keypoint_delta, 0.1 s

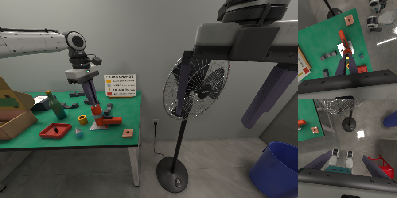R 142 144 178, 0 100 0, 95 0 -32, 128. L -275 260 419, 0 100 0, -16 0 -99, 11. Base. Camera 422, 0 51 86, 100 0 0

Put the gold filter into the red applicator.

R500500500 L499502500497500481503500519 B500500500
